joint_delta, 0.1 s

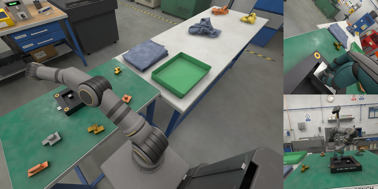R joints -5 54 24 50 -56 95 114, 594 36 76, 1 -5 -100, 2 -100 5, 7, tips 12 29 104, 19 49 105, 4 49 105. Torso joints 483. Base. Camera -6 106 598, 44 -43 -79, -70 -71 0

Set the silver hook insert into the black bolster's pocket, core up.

R498505497502497495508493t502521491i498488495m500491496 B500500500
